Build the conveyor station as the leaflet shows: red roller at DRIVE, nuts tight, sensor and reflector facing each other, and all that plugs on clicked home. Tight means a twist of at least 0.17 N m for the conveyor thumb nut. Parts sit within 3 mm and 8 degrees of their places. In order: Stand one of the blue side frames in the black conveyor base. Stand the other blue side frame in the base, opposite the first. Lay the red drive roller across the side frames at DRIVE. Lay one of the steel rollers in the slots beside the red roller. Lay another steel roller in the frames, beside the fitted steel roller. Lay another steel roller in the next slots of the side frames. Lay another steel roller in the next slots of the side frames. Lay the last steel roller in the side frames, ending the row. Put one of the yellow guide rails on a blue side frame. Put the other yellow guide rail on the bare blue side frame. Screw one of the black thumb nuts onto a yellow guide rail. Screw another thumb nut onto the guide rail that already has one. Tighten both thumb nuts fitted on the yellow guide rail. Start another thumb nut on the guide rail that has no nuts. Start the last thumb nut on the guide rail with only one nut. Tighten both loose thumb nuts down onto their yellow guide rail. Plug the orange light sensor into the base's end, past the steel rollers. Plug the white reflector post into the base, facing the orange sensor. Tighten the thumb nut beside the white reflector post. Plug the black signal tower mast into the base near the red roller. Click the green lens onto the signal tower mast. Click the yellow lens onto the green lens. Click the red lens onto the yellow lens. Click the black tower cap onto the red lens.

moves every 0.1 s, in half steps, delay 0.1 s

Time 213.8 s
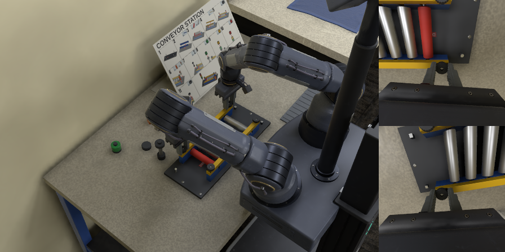C551 R526844554500600500430500429026e545731500 L484844502500600500431500428024e480729447

hold
hold
R504500500500498500500
R504500500
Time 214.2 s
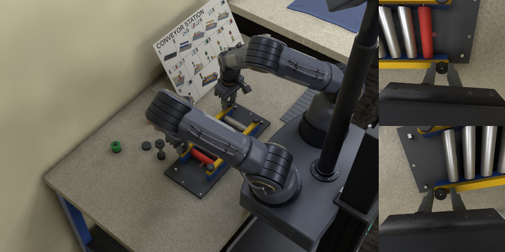C551 R526844554500600500430500429036e545731500 L484844502500600501431501428024e480729447

hold
R502498500500492500500
R502498500500456500500e503492514
R502500500500418500500
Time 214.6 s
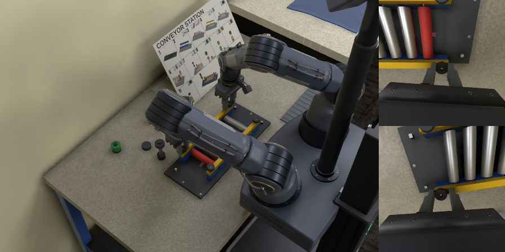C551 R526844554500600500432500427032e545731500 L484844502500600501431501428024e480729447

R502500500500400500500
R502498500500394502500
R502498500500390502500
R502498500500392500500
